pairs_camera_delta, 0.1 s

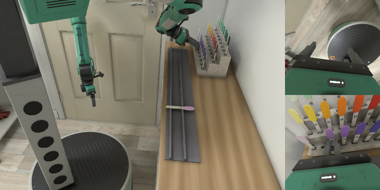R 288 -258 1172, 87 43 23, -10 61 -78, 11. L -318 25 1393, -1 79 62, 47 55 -69, 110. Camera 1412, 1 -78 -62

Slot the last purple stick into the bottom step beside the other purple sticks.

R: position x=+0 y=+0 z=+0 rotation rx=-0.1 ry=+0.0 rz=+0.0 grip=+16 | L: position x=+0 y=+0 z=+0
